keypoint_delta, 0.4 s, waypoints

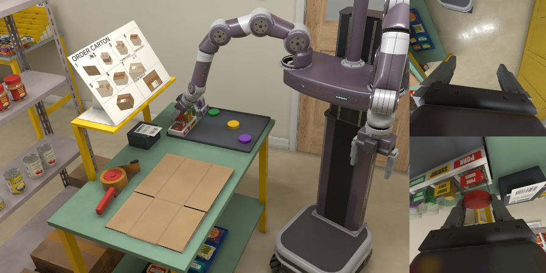R -206 969 1651, -49 79 36, -59 0 -81, 58. L 440 776 938, 0 100 0, 72 0 -70, 94. Base. Camera 1080, -4 56 83, 100 8 0

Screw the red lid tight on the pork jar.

R470502476578498516539499584 L500500500500500500500500500 B500500500
